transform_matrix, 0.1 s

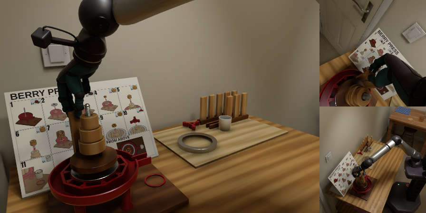R 684 278 239, 0 1 -100, 100 2 0, 7, tips 15 35 124, 24 57 125, 6 56 125, -11 43 55, -22 42 51. Base. Camera 187 526 402, 64 -71 -29, -75 -66 -3
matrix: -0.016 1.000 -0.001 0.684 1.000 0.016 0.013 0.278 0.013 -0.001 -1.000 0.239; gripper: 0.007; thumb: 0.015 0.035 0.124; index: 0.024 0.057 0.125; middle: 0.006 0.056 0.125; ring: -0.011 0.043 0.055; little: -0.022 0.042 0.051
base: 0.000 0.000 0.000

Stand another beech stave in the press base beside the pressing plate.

matrix: -0.016 1.000 -0.001 0.683 1.000 0.016 0.013 0.278 0.013 -0.001 -1.000 0.232; gripper: 0.000; thumb: 0.017 0.052 0.117; index: 0.022 0.047 0.121; middle: 0.006 0.048 0.121; little: -0.022 0.042 0.050
